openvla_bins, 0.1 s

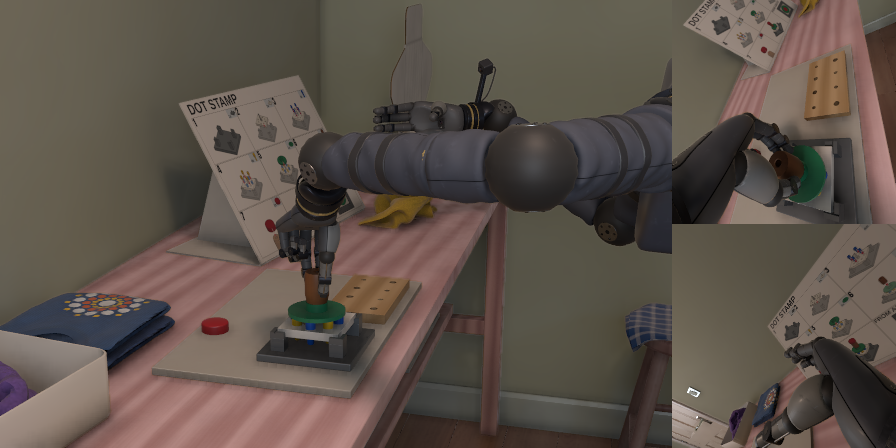R 131 -204 1892, -53 17 -83, -85 -11 52, 96, tips 15 -12 123, 21 106 124, 4 106 125, -13 107 122, -28 104 102. L -24 81 1414, 0 96 27, 27 26 -93, 28, tips 15 -23 124, 24 -66 125, 6 -67 126, -10 -42 58, -21 -41 53. Base. Camera 562, 0 -96 -26

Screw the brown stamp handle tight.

128 128 128 128 128 128 255 128 128 128 128 128 128 128 128 128 128 128 128 128 128 128 127 128 127 128 128 128 35 128 128 128 128 128 128 128 128 128 128 128 128 128 128 128 128 128 128
